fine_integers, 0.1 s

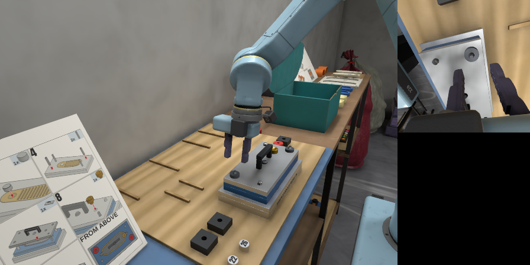R 436 69 126, 1 15 -99, 100 -2 0, 35. Camera 194 570 432, 54 -74 -40, -82 -57 -5
43644,6903,12560,-21697,-21182,-1685,3450

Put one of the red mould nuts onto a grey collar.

43798,2563,14563,-22143,-20863,-1440,4250
